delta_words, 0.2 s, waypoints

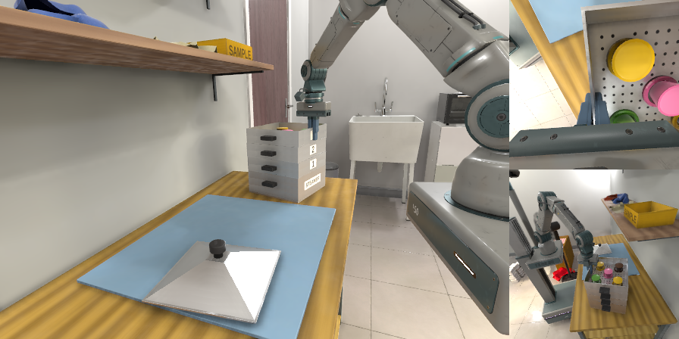R 203 163 997, 0 100 1, -79 0 61, 3. Camera 382, -1 27 96, 100 4 0

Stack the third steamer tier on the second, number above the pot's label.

R right 0 open 27
